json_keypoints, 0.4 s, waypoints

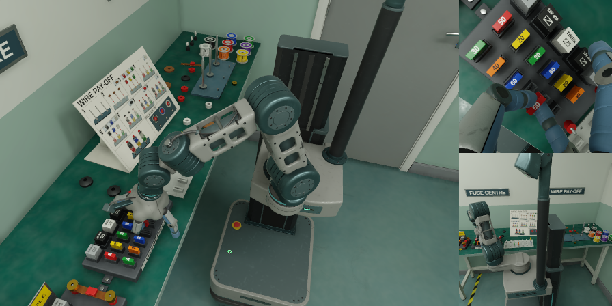R 397 -367 97, -4 -27 -96, -100 2 4, 1, tips 0 -10 156, 98 0 155, 0 10 156, -98 0 155. Base. Camera 839 -46 869, -70 -14 -70, -24 97 5
{"arm": {"points": [401.7, -335.3, 212.2, 407.1, -367.3, 96.2, 385.9, -367.0, 97.1], "thumb": [0.0, -10.4, 155.6], "index": [97.6, 0.0, 155.2], "middle": [0.0, 9.8, 156.3], "ring": [-97.5, 0.0, 155.3]}, "base": [0.0, 0.0, 0.000]}

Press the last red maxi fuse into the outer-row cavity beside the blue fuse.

{"arm": {"points": [405.2, -335.8, 207.0, 410.7, -368.1, 91.2, 390.7, -367.9, 91.9], "thumb": [0.0, 13.2, 138.9], "index": [97.7, 0.0, 155.2], "middle": [0.0, -26.2, 126.1], "ring": [-97.6, 0.0, 155.2]}}
